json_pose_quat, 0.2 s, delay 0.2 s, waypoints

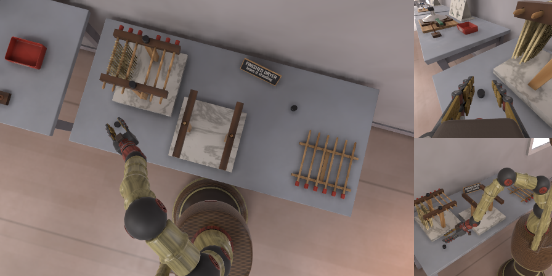R 571 437 116, 61 49 -62, 64 -77 1, 46. Base. Camera 407 22 1412, 7 0 -100, -2 -100 0
{"arm": {"position": [0.571, 0.437, 0.116], "rotation": [0.143, -0.846, -0.307, -0.413], "gripper": 0.046}, "base": [0.000, 0.000, 0.000]}

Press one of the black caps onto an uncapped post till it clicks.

{"arm": {"position": [0.572, 0.449, 0.091], "rotation": [0.160, -0.834, -0.334, -0.408]}, "base": [0.000, -0.001, 0.000]}
